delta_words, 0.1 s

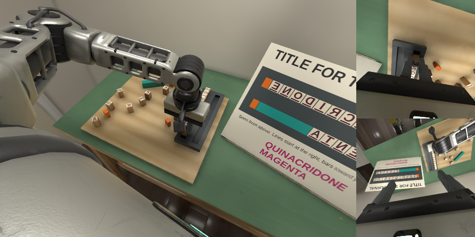R 166 32 250, 0 100 0, -85 0 52, 110. L 22 437 286, 0 100 0, -90 0 44, 17. Base. Head 32 53. Camera 495, 0 80 60, 100 0 0

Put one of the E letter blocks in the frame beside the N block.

R right 0 L right 1 down 5 away 1 close 7 E500500
